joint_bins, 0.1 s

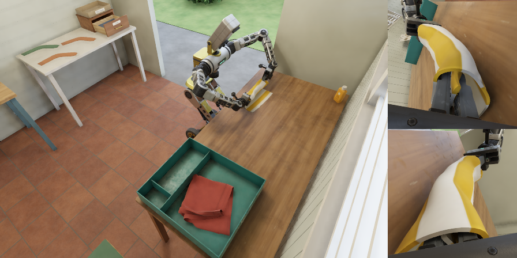R joints 114 52 -139 103 16 47 164, 429 -102 65, -1 96 -28, 20 28 94, 12. L joints 115 53 -140 104 16 46 163, 426 104 65, 1 -96 -28, -20 27 -94, 7. Torso joints 233. Base. Camera 944 -1368 1180, -44 51 -74, 79 61 -5

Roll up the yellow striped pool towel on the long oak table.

133 128 123 134 123 121 129 16 133 127 123 133 123 122 130 11 128 128 128 128
